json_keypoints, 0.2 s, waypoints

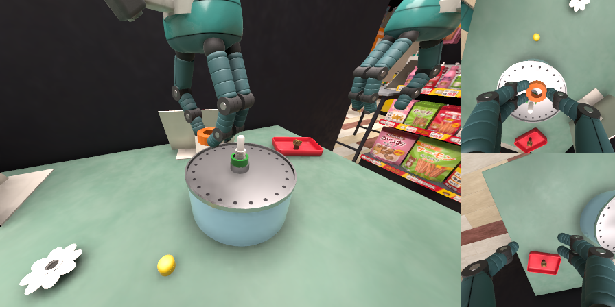R 417 -331 195, 0 0 -100, 0 100 0, 62, tips 0 -40 146, 12 39 147, -12 39 147. L 393 -23 176, 0 0 -100, 78 63 0, 24, tips 0 20 145, 12 -21 146, -12 -22 147. Base. Head -11 30. Camera 196 -17 250, 85 -16 -50, -19 -98 0
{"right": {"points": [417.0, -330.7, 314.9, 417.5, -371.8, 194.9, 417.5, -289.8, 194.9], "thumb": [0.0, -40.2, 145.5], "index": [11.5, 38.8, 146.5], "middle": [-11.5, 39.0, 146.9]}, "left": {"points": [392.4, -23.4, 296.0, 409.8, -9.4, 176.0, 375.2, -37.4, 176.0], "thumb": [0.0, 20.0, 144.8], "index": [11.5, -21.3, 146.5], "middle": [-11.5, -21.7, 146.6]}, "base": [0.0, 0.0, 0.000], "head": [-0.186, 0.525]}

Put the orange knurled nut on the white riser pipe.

{"right": {"points": [416.9, -330.9, 315.1, 417.5, -372.3, 195.1, 417.4, -289.4, 195.1], "thumb": [0.0, -40.4, 145.5], "index": [11.5, 39.1, 146.6], "middle": [-11.5, 39.8, 146.9]}, "left": {"points": [409.6, -57.1, 306.2, 416.7, -45.0, 186.1, 402.8, -71.2, 186.3], "thumb": [0.0, 4.3, 138.2], "index": [11.5, -8.4, 142.1], "middle": [-11.5, -8.7, 141.9]}, "base": [0.0, -0.2, 0.000], "head": [-0.184, 0.524]}
